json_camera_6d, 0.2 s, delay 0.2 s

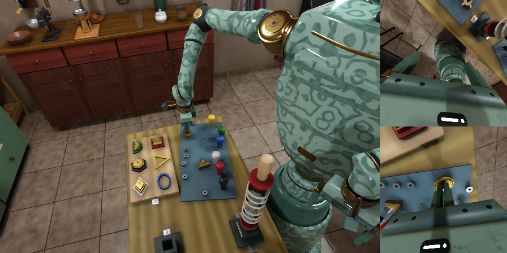R -15 9 1064, 6 70 71, -12 -70 70, 5. L 358 233 574, 3 72 69, -63 -52 58, 110. Base. Camera 810, -6 -71 -70
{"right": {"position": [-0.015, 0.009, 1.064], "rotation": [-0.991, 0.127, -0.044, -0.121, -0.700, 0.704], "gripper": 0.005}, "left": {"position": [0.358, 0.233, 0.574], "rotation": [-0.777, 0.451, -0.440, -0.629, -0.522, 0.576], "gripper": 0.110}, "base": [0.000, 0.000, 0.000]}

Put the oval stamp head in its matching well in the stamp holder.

{"right": {"position": [-0.036, 0.030, 1.004], "rotation": [-0.993, 0.117, -0.036, -0.108, -0.701, 0.705], "gripper": 0.000}, "left": {"position": [0.358, 0.233, 0.574], "rotation": [-0.777, 0.451, -0.440, -0.629, -0.522, 0.576], "gripper": 0.110}, "base": [0.000, 0.000, 0.000]}
